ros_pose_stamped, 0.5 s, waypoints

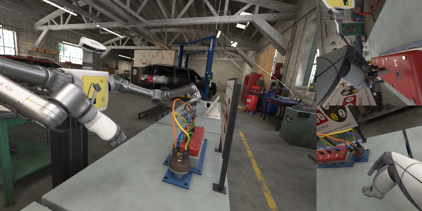R 524 -316 224, -24 77 -59, 90 -4 -42, 22, tips 14 24 134, 17 78 135, 7 47 80, -11 43 71. L 733 308 205, 56 -59 -58, 70 71 -4, 2, tips 16 -37 133, 19 -62 135, 7 -49 68, -11 -47 60. Base. Camera 871 -805 461, -34 92 -18, 93 36 8
right_pose: {position: {x: 0.5236, y: -0.3156, z: 0.2241}, orientation: {x: -0.705, y: -0.546, z: -0.158, w: 0.424}}
right_gripper: {position: 0.0221}
right_thumb: {thumb_x: 0.0142, thumb_y: 0.0240, thumb_z: 0.1337}
right_index: {index_x: 0.0167, index_y: 0.0777, index_z: 0.1353}
right_middle: {middle_x: 0.0065, middle_y: 0.0470, middle_z: 0.0797}
right_ring: {ring_x: -0.0107, ring_y: 0.0433, ring_z: 0.0712}
left_pose: {position: {x: 0.7334, y: 0.3079, z: 0.2049}, orientation: {x: 0.329, y: 0.827, z: -0.191, w: 0.414}}
left_gripper: {position: 0.0019}
left_thumb: {thumb_x: 0.0164, thumb_y: -0.0371, thumb_z: 0.1329}
left_index: {index_x: 0.0188, index_y: -0.0619, index_z: 0.1346}
left_middle: {middle_x: 0.0066, middle_y: -0.0485, middle_z: 0.0682}
left_ring: {ring_x: -0.0107, ring_y: -0.0468, ring_z: 0.0604}
base: {forward: 0.0000, left: 0.0000, turn_left: 0.000}

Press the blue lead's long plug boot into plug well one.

right_pose: {position: {x: 0.5234, y: -0.3167, z: 0.2239}, orientation: {x: -0.705, y: -0.546, z: -0.158, w: 0.424}}
right_gripper: {position: 0.0233}
right_thumb: {thumb_x: 0.0146, thumb_y: 0.0240, thumb_z: 0.1338}
right_index: {index_x: 0.0166, index_y: 0.0773, index_z: 0.1353}
right_middle: {middle_x: 0.0063, middle_y: 0.0474, middle_z: 0.0793}
right_ring: {ring_x: -0.0107, ring_y: 0.0433, ring_z: 0.0713}
left_pose: {position: {x: 0.7461, y: 0.3122, z: 0.1874}, orientation: {x: 0.352, y: 0.809, z: -0.189, w: 0.431}}
left_gripper: {position: 0.0000}
left_thumb: {thumb_x: 0.0204, thumb_y: -0.0636, thumb_z: 0.1219}
left_index: {index_x: 0.0227, index_y: -0.0345, index_z: 0.1212}
left_middle: {middle_x: 0.0066, middle_y: -0.0486, middle_z: 0.0681}
left_ring: {ring_x: -0.0107, ring_y: -0.0462, ring_z: 0.0603}
base: {forward: 0.0002, left: -0.0003, turn_left: 0.000}
